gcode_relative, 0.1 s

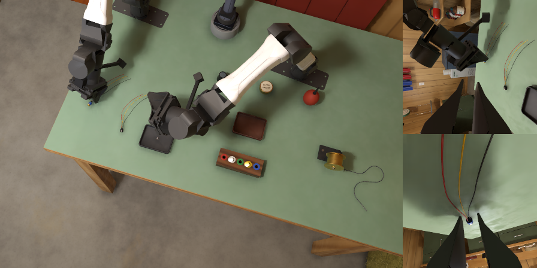R 432 -288 14, 58 -6 -81, 19 98 6, 23. L 412 -80 168, -4 -92 -39, 11 38 -92, 20. Camera 821 171 1212, -32 -7 -94, -38 92 6

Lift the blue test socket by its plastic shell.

T1 G91 G1 X0.5 Y-0.1 Z0.0 A0.0 B0.3 C0.0 S23.2
